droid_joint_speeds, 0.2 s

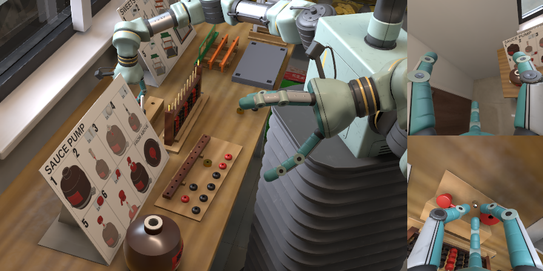R joints 63 65 -78 72 -122 89 -80, 474 -538 52, 0 0 -100, -51 -86 0, 23, tips 0 -19 147, 16 10 147, -17 10 146. L joints 105 70 -46 143 -132 104 -67, 413 253 557, 90 -25 -37, -29 -95 -7, 142, tips 0 82 147, 71 -41 147, -71 -41 147. Torso joints 398. Base. Camera 727 860 1079, -27 -73 -63, -95 30 6

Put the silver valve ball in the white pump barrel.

[-0.13, -0.08, 0.01, -0.12, 0.05, -0.17, -0.01, 0.84, 0.000, 0.000, 0.000, 0.000, 0.000, 0.000, 0.000, 0.000, 0.000, 0.00, 0.00, 0.00, 0.00, 0.00, 0.00, 0.00, 0.00, 0.000, 0.000, 0.000, 0.000, 0.000, 0.000, 0.000, 0.000, 0.000, 0.000, 0.000, 0.000, 0.00]
